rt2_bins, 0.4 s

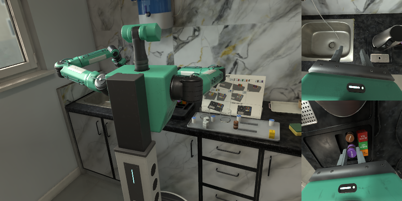R 648 8 99, 0 0 -100, 100 -10 0, 29. L 582 432 345, 59 -1 -81, -22 -96 -15, 56. Base. Camera -943 -518 804, 83 40 -39, 40 -91 -10

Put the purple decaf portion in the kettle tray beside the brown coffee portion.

0 128 128 126 128 128 128 193 128 128 128 128 128 128 124 128 128 128
